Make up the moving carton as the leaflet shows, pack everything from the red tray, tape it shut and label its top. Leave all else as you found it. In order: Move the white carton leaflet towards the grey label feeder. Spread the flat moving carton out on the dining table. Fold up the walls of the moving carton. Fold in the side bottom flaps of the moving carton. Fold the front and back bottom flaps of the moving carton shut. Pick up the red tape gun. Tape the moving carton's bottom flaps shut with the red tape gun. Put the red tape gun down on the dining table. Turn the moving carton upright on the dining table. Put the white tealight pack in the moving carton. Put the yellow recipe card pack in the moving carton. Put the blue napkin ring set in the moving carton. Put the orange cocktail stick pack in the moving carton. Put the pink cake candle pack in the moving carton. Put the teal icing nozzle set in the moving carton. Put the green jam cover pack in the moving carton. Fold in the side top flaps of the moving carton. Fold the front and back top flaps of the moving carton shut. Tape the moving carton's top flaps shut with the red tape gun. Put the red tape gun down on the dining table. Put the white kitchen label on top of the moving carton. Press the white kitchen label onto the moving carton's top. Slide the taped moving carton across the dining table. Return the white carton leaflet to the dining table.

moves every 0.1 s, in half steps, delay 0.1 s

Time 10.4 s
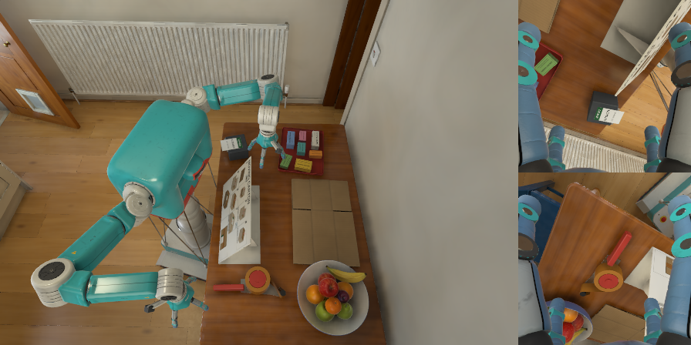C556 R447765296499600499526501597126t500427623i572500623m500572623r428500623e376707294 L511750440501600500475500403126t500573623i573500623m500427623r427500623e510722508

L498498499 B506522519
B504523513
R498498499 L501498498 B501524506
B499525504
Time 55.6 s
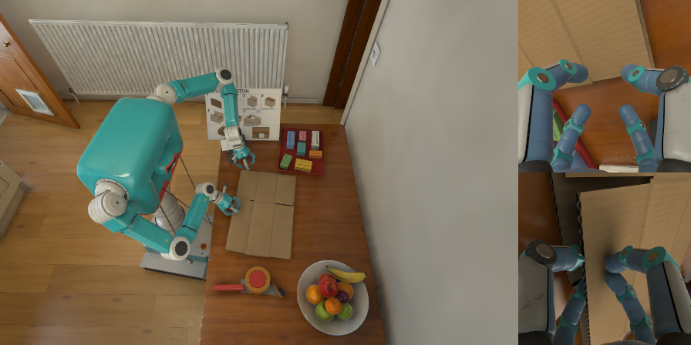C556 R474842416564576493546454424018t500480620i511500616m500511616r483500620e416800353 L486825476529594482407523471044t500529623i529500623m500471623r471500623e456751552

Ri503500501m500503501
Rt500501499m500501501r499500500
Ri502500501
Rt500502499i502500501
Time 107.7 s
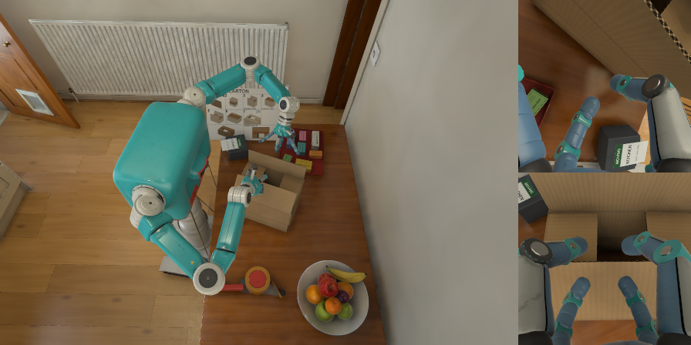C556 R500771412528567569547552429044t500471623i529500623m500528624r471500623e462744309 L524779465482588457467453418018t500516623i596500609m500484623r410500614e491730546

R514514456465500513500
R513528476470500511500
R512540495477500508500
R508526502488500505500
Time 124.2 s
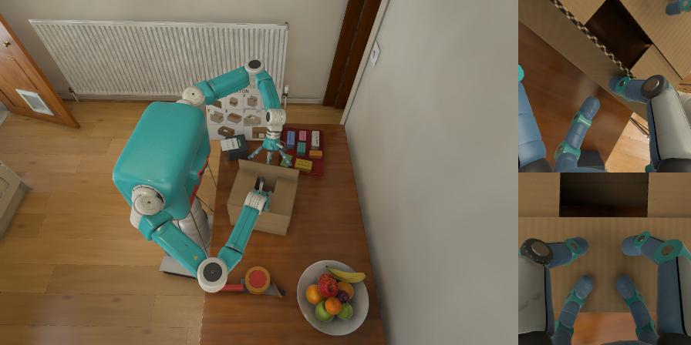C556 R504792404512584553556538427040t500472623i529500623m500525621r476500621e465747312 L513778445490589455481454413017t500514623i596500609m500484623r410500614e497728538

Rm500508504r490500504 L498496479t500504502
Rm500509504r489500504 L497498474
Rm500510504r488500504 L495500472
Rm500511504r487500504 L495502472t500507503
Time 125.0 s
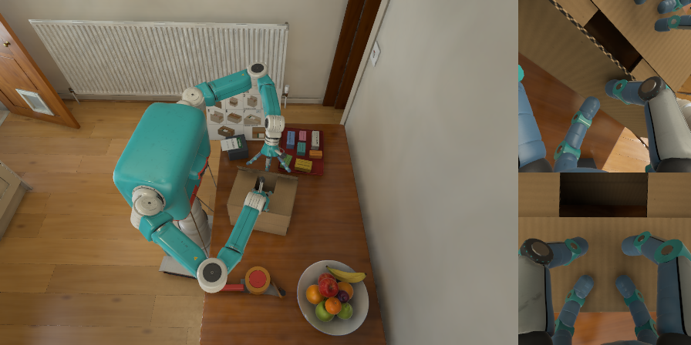C556 R504792404512584553557538427040t500472623i529500623m500525623r475500622e464746311 L512780436490589455481454413013t500510621i596500609m500484623r410500614e501727529

Rr483500504 L494516476t500514505
Rm500515503r482500504 L496510484t500514505
Rm500516503 Lt500513504
Rm500517503r481500504 L499502496
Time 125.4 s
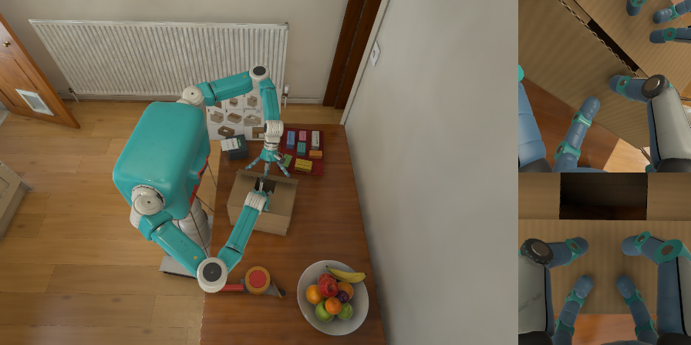C556 R504792404513584553557538427041t500472623i529500623m500526623r475500622e464746311 L511782432490589455481454414019t500516623i596500609m500484623r410500613e502729527

Rr480500504
Rm500518503r479500504 Lt500508503
Rm500519503r478500504
L498506491t500506503
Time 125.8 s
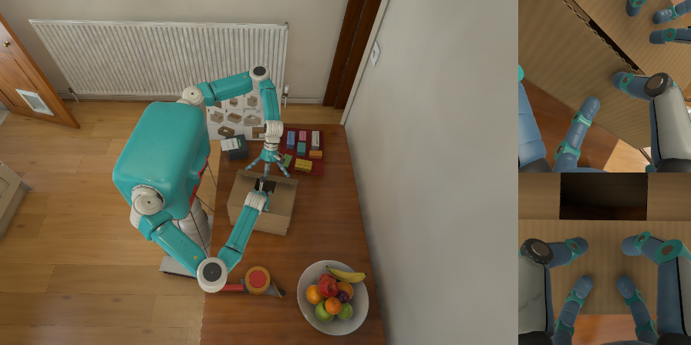C556 R504792404513584553557538427041t500472623i529500623m500526622r475500622e464746312 L511782432490589455481453414021t500519624i596500609m500484623r409500613e502729527

Rm500519503r477500504 L495520480
Rm500520503r477500504 L495532474t500506502
Rr476500504 L496536476t500505502
L497536481
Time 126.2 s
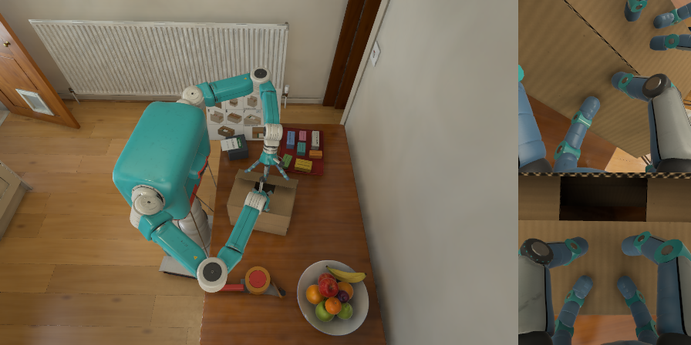C556 R504792404513584553557538427042t500472623i529500623m500527622r474500622e464746312 L510786429490588454481453414021t500519624i596500609m500484623r409500613e503732523

Rm500520503r475500504 L498534485t500499499
L497528489t500494498
Rr475500503 Lt500494498
R497510497499502504500r474500503 L499498502m500495503
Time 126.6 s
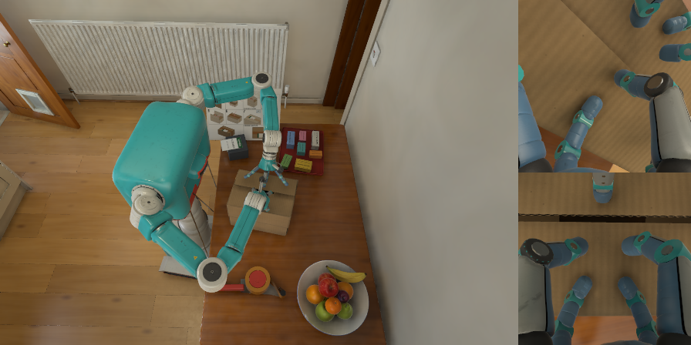C556 R504792404513584553557538427043t500472623i529500623m500528622r473500622e464746312 L510791427490589455480454414018t500520625i596500609m500488621r409500613e504734521

R493484488495502505500m500520503 L502476509t500498499m500494503
R490462475493502502500m500518503r475500503 L505456520m500491504
R490450462r484500501 L508446531m500490505
R487450457498496499500t500493500i507500500m500500499r486500498 L506446533502506499500t500504500m500493501
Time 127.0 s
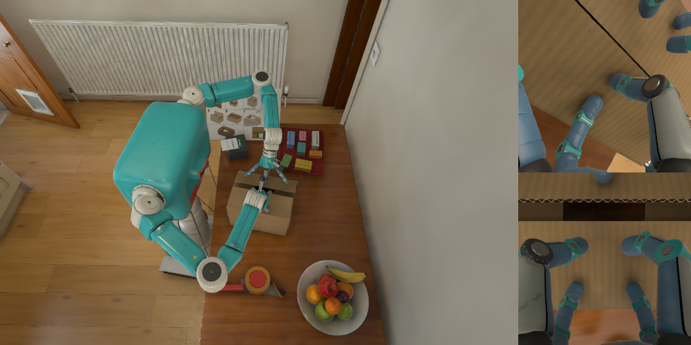C556 R503786400512586550555536425061t500472623i529500623m500545626r452500626e463741309 L510785429490588455481453414019t500516623i596500609m500484624r409500613e503730525

R488454459497484497500m500492498r507500498 L503452519508518494500t500505500m500497499
R490458460493476494500m500490497r515500498 L498458506513526489500m500499499
R491462458493474494500r516500498 L491464495516530488500t500501500
R489466458493472494500m500496499r510500499 L482470489515530490500
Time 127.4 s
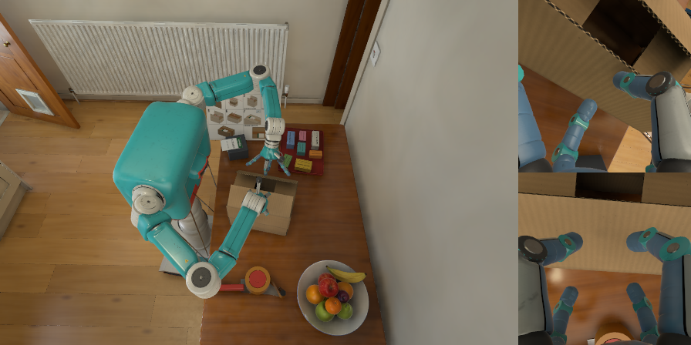C556 R501777391508587549565532431060t500465623i535500623m500538624r457500624e458736304 L511776433489592462466461415027t500520623i596500609m500480623r409500613e503724523

R489470458493472494500 L476480483515528490500
R490474454493474494500 L470488479516528488500
R488480451491474495500 L469494477516528488500
R486482451491474495500 L468498475515530490500
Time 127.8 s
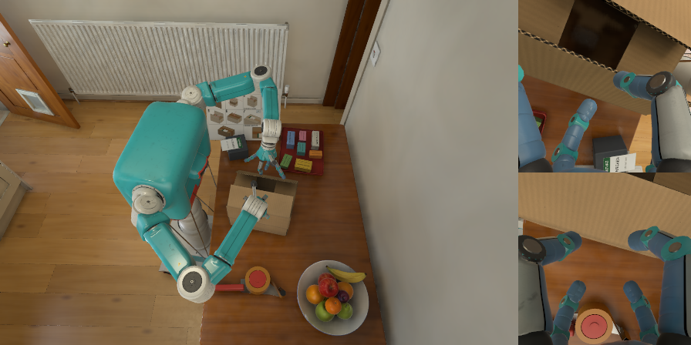C556 R498771381502589545579526445058t500465623i536500623m500536623r464500623e453733300 L506772429490597476445475421027t500520623i596500609m500480624r409500613e505719512

R486486451493474494500 L468500475515528490500
R487488449493474494500 L468498475515528490500
R487490449493474494500 L468498475515528490500
R487490449493474494500 L467500477515528490500
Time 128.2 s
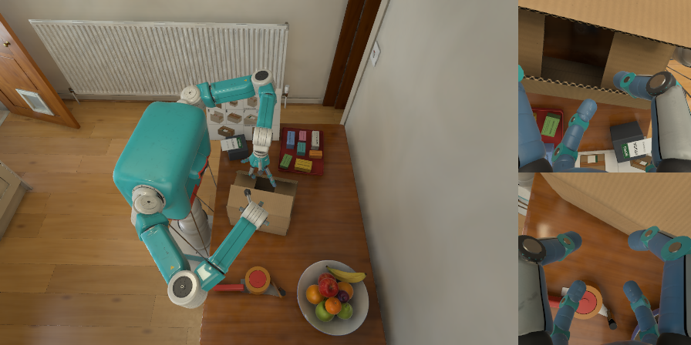C556 R496769370498592540590520461058t500465623i536500623m500536623r464500623e448731296 L499772424494599490427488432027t500520623i596500609m500480624r409500613e505716500

R487490449491474495500 L467500477516530488500
R489492458493478496500e482488491 L475500479511524491500
R495494480e489488495 L486498490505512495500
Re498496499
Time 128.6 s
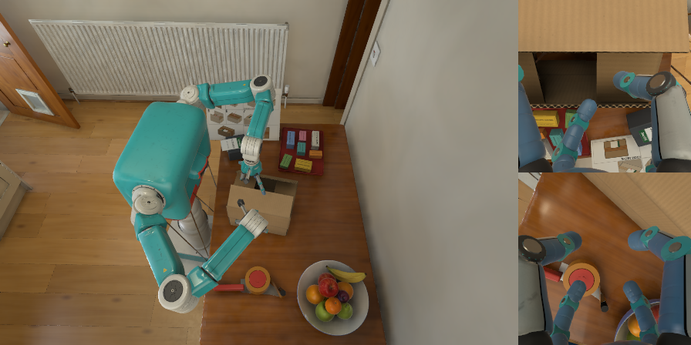C556 R493768360495593535596515476058t500465623i536500623m500536623r464500623e443729294 L494773419500600500415500447027t500520623i596500609m500480624r409500613e504714490

hold
R498498499
Lt500502501i499500501m500498500r494500495
L498498499t500513504i494500505m500487504r499500500
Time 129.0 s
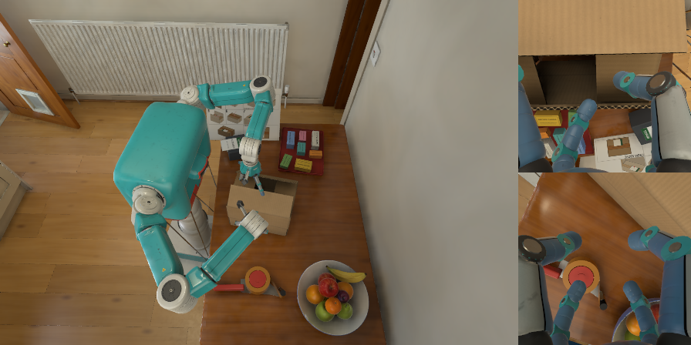C556 R493767360494593535596515476058t500465623i536500623m500536623r464500623e443729294 L494773419500600500415500447027t500520623i596500609m500480624r409500613e504714490

Lt500532505i486500510m500468504r509500506
Lt500542500i480500512m500456500r518500511
R498498501500498500500 Lt500537496i482500510m500460496r518500510
Lt500523495
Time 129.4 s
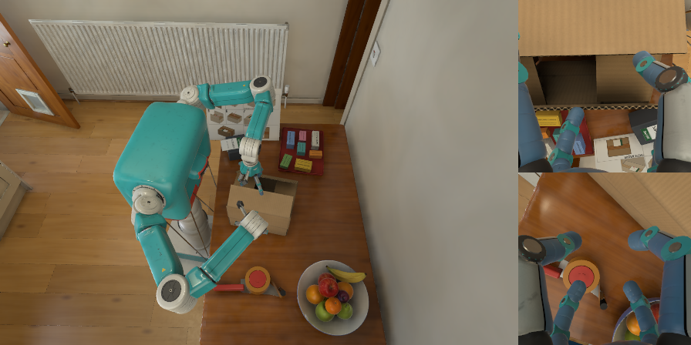C556 R493767360494593535596515476058t500465623i536500623m500536623r464500623e443729294 L494773419500600500415500447084t500550628i584500618m500452628r416500617e504714490

hold
hold
hold
R489520480497486497500 L496520499
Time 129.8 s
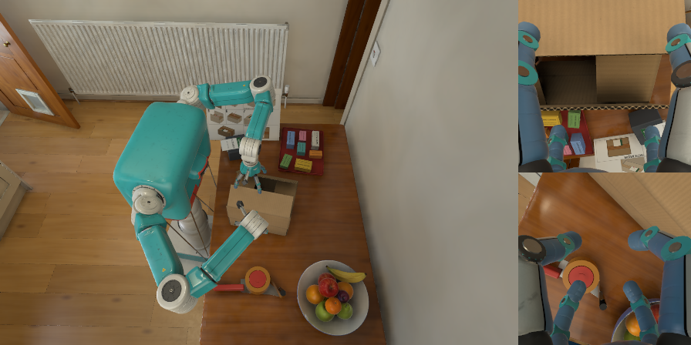C556 R493767360494593535596515477058t500465623i536500623m500536623r464500623e444729294 L494773419500600500415500447126t500572624i573500623m500428624r427500623e504714490

R479544461491472494500 L495542496
R476556452490466491500 L495552495
R474554451490464491500 L497550495
R473552453491464494500 L496550499m500501500
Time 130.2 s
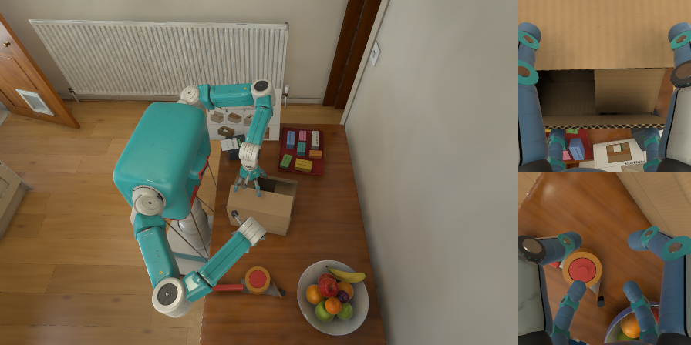C556 R489777352492596529599509496058t500465623i536500623m500536623r464500623e437732290 L493782418500600500415501447126t500573623i573500623m500426623r427500623e505720488

R475552456491466494500 L496548499
R477554454489466493500 L498546499m500503501
R477556454489464493500 L500540500m500503501e502516499
R477556456490466491500 L499538504m500503501e502518499
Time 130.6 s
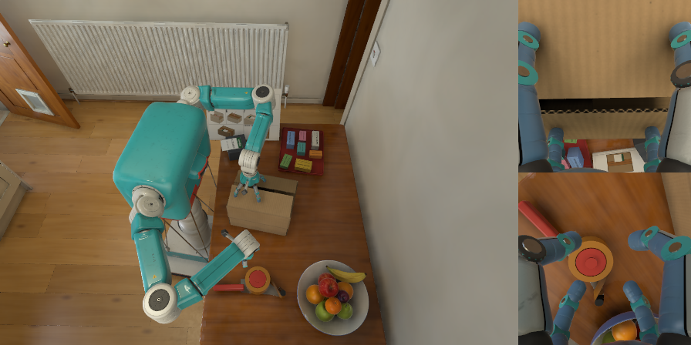C556 R484789341491598519597505522058t500465623i536500623m500536623r464500623e431735288 L493791418501600500415500447126t500573623i573500623m500426622r427500623e506724487

R477556456490466491500 L499536504m500503501e502520499
R479556457489464493500 L499528504t500499500m500503501
R480558459491464494500
R483562464491466494500 Lm500503502
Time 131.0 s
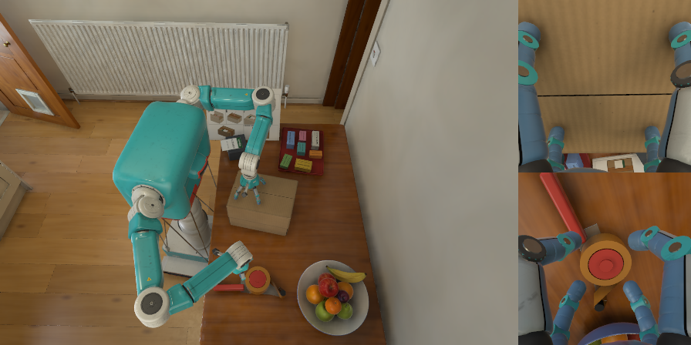C556 R479802332493599510588502547058t500465623i536500623m500536623r464500623e424737286 L493794418501600500415500447126t500573623i573500623m500427622r427500623e506725487

R484566469489466493500
R486568474490466491500
R489568478491470494500 Lr502500500
R491564481495482496500
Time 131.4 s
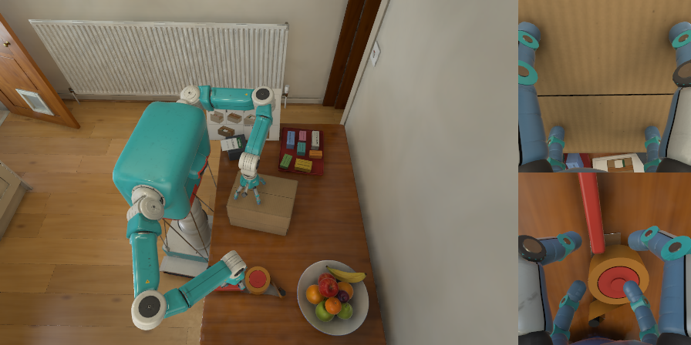C556 R476815325496600503575501566058t500465623i536500623m500536623r464500623e421741285 L493794418501600500415501447126t500573623i573500623m500427623r427500623e506725487

R492556485 Lt500499501
R496532491 Li499500500m500504501r502500501
R501510498
hold
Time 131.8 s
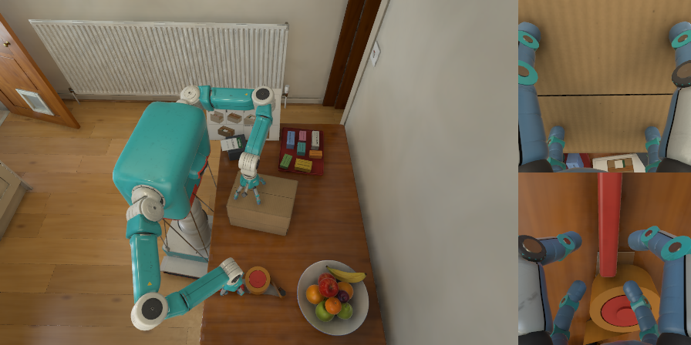C556 R474827322497600500569502572058t500465623i536500623m500536623r464500623e420746285 L493794418501600499415501447126t500573623i573500623m500427623r427500622e506725487

R500498500500500500500
R500500500 Lt500498501m500504502r502500502
R499520504
R498544506
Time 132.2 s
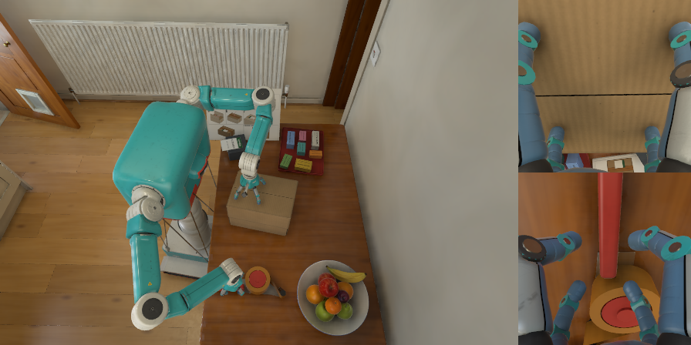C556 R474828322498600500569501572058t500465623i536500623m500536623r464500623e420746285 L493794418501600500415500447126t500573623i573500623m500427623r427500623e506725487

R498552506 Li499500501
R497550503t500504500i496500500m500496500r504500500 Lm500505502
R499540502t500505500i495500500m500495500r505500500e509518505
R500532500t500505500r505500500e509514505 Lt500498500
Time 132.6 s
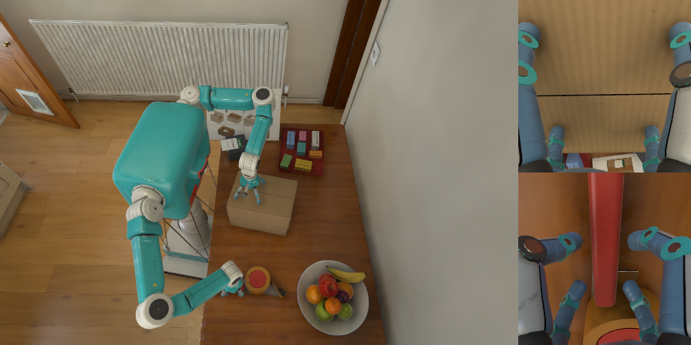C556 R473839323497600500569502572054t500467623i534500623m500534623r466500623e422753286 L493794418501600500415501447126t500573623i573500623m500427623r427500624e506725487

R502516501t500503499i496500499m500496499r505500499
R500504500t500511496i484500495m500484495r516500494 Lr503500500
Rt500503499i496500499m500496499r505500499
Rt500508498i489500497m500489497r511500497
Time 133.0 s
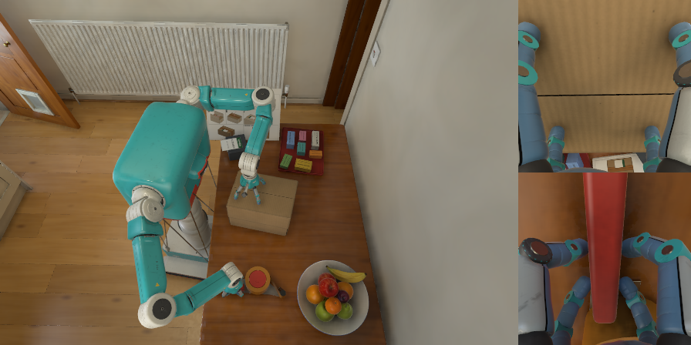C556 R473843323498600500569501572035t500476621i524500621m500524621r477500621e423755287 L493794418501600500415501447126t500573623i573500623m500427623r427500623e506725487

Rt500500502i505500502m500505502r495500502 Lt500498501
hold
Rt500507497i487500495m500487495r514500495
Rt500522488i467500481m500467481r534500481 Lr504500502
Rt500530480i458500468m500458468r542500468
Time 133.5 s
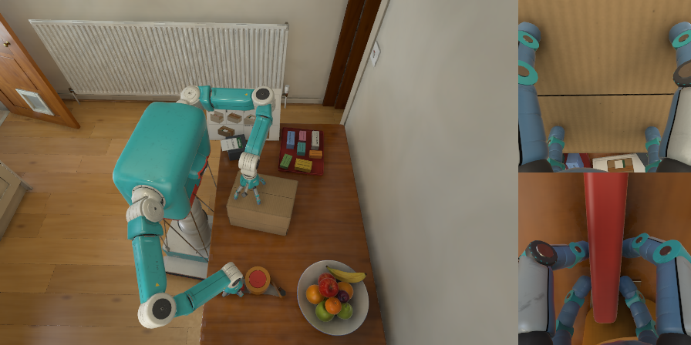C556 R473843323498600500569501572031t500478621i522500621m500522621r479500621e423754287 L493794418501600499415501447126t500573623i573500623m500427623r427500622e506725487

Rt500523486i467500478m500467478r534500477 Lm500506502
Rt500518490i471500483m500471483r529500482 Lt500498502r504500502
hold
hold
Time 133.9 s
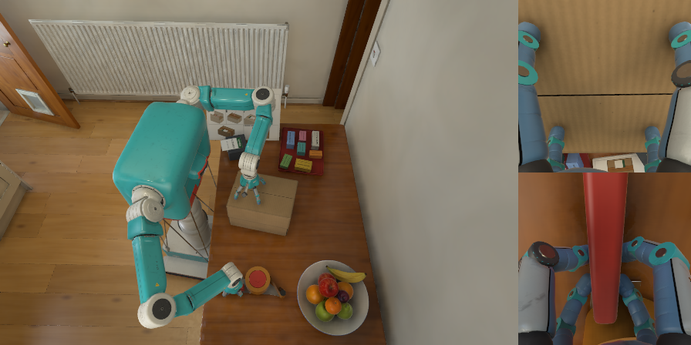C556 R473843323498600500569501572028t500480621i522500621m500522621r479500621e423754287 L493794418501600499415501447126t500573623i573500623m500427623r427500623e506725487

R500452500 L499518504t500497501m500506503r504500502
R500406500503502503500
R504394499512510508500t500520488i468500479m500467478r532500478
R504398499519518513500t500523486i464500475m500463472r535500473 L499516504
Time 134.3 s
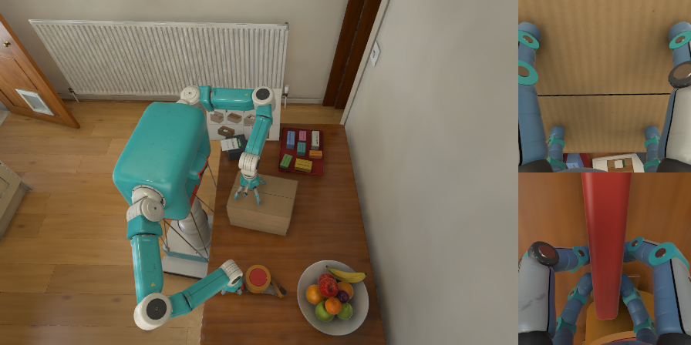C556 R473828323494600504572501570028t500480620i521500621m500522622r480500621e421746285 L493794418501600500415501447126t500573623i573500623m500427623r427500623e506725487

R506402502525522515500t500525483i462500470m500460467r538500468
R509406505525524515500 Lt500497500
R512408508525524515500
R515410512525524515500
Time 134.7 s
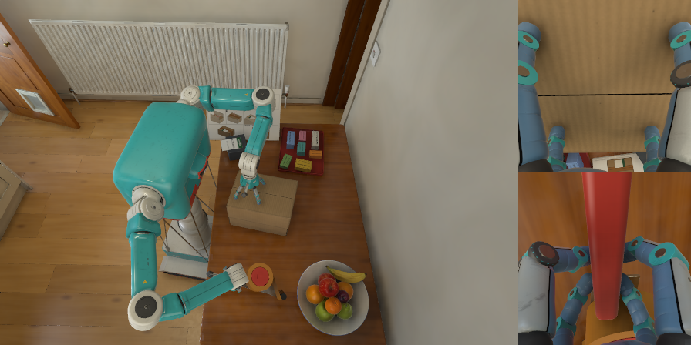C556 R474810324485597521582500558027t500481620i521500621m500522622r480500621e420739285 L493794418501600500415501447126t500573623i573500623m500427623r427500623e506725487

R519412515525524515500
R522412518525524515500 Lm500506502
R523414523525524515500
R524416525525524515500 Lt500497502
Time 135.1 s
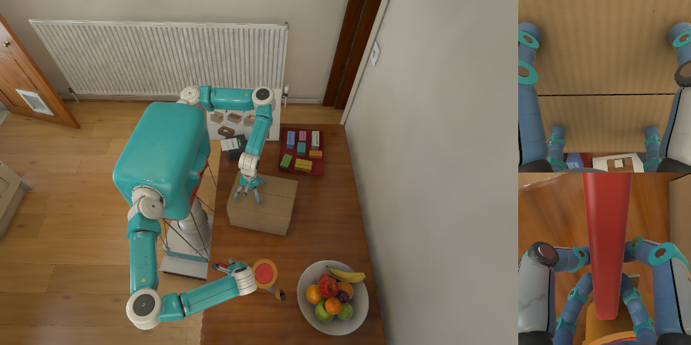C556 R478791328478588542591503542027t500481620i521500621m500522622r480500621e421735285 L493794418501600500415501447126t500573622i573500623m500427623r427500623e506725487

R526418526525524515500e519488505
R528418526525524515500t500524485m500460466e519486507
R526420528525522515500 Lr504500501
R528420528525522515500 Li498500500
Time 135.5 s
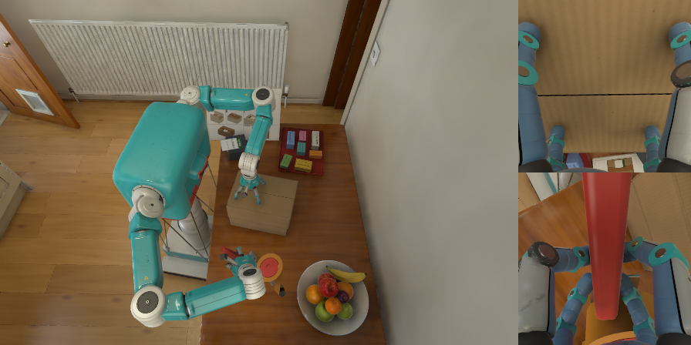C556 R485772335477573564597510524027t500481620i521500621m500522622r480500621e427733287 L493794418501600500415501447126t500573623i573500623m500427623r427500623e506726487

R535420530523524515500
R539428533523524515500
R546434537525524515500 Li499500501m500506502
R554442539525524515500 Lr504500502
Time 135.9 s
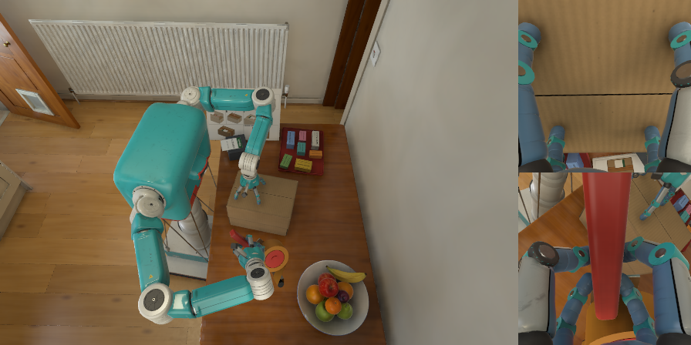C556 R493756343481557580598520508027t500481620i521500621m500522622r480500621e433733289 L493794418501600500415501447126t500573623i573500623m500427623r427500623e506726487

R561454542523524515500
R567464543523524515500e546528521 Lm500506502e502510501
R571474542525524515500e549552526
R575484543525524515500e549564532
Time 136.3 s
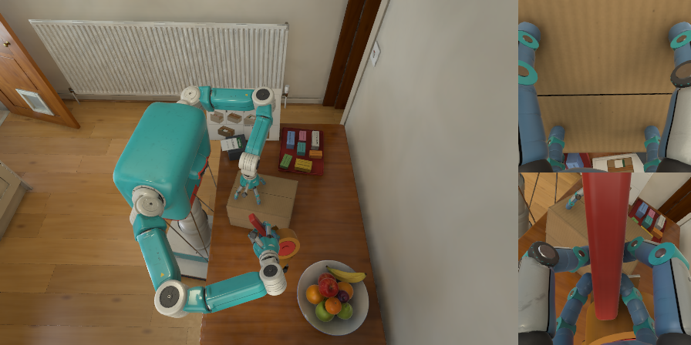C556 R508747352491540591595532496027t500481620i521500621m500522622r480500621e443739293 L493794418501600500415501447126t500573623i573500623m500427623r427500623e506726487

R575490543525524515500e550568538 Li498500501
R575490543525524515500e547560542
R575490543525524515500e542554545
R575490543522524516500e539544546
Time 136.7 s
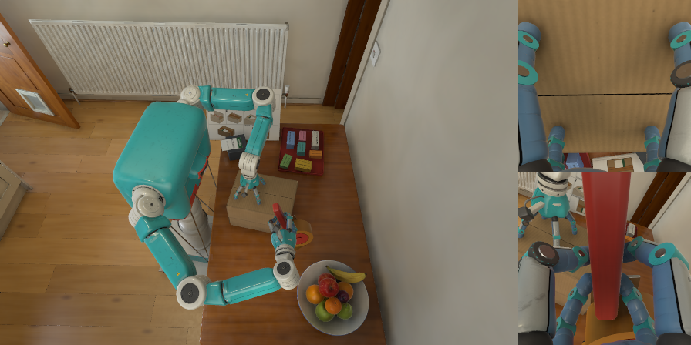C556 R523746361502524597589544488027t500481620i521500621m500522622r480500621e452749300 L493794418501600500415501447126t500573623i573500623m500427623r427500623e506726487

R575492545522524516500t500523486m500460465e534530542
R574492547523524515500e533518540
R575494553520520512500e539512548
R571498565512514508500e546504558
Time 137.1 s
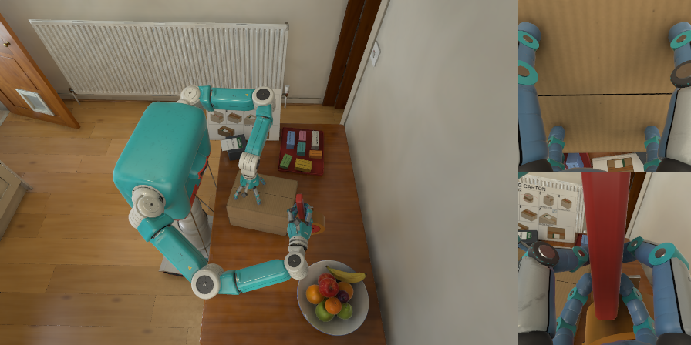C556 R541744371517508598580557482028t500481620i521500621m500522622r480500621e461756310 L493794418501600500415501447126t500573623i573500623m500427623r427500623e506726487

R559510580505506504500e545498562
R543518593
R517530592
R494534583
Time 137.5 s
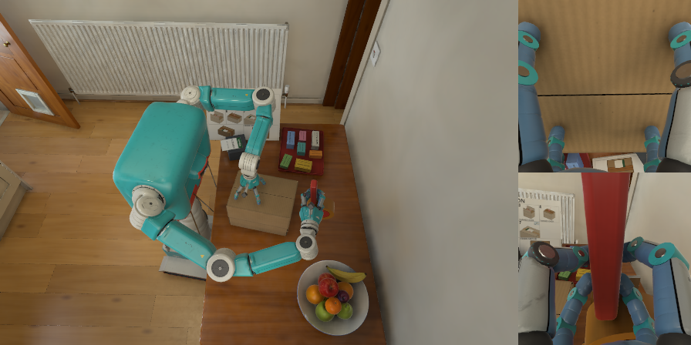C556 R552749391521504598577560481028t500481620i521500621m500522622r480500621e471758326 L493794418501600500415501447126t500573623i573500623m500427623r427500623e506726487

R485530562
R485520546
R488516536
R489512532
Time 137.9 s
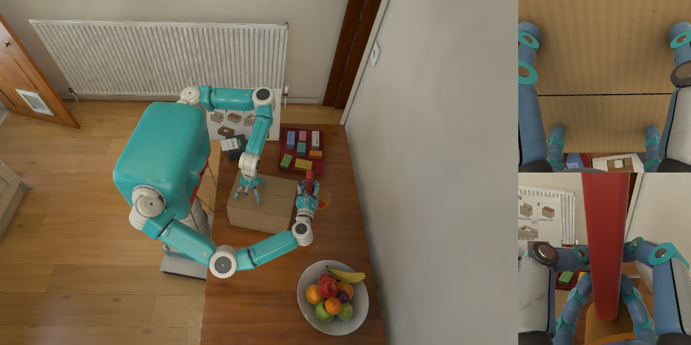C556 R550755402521504598577560481028t500481620i521500621m500522622r480500621e471764329 L493794418501600500415501447126t500573623i573500623m500427623r427500623e506726487

R494506521
Lm500507503
Rm500460464 Lt500496501r505500501
R498496499
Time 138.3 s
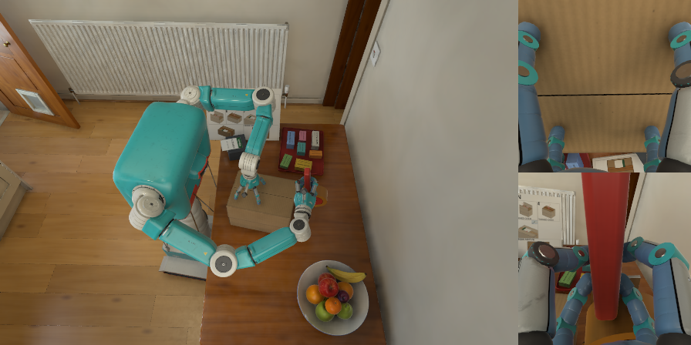C556 R549756405521504598577560481028t500481620i521500621m500522622r480500621e471765329 L493794418501600500415501447126t500573623i573500623m500427623r427500623e506726487

Li497500501
R499498498501500502500
R497498497505500505500 Lr505500502
R494498498504500509500
R492498500503500511500
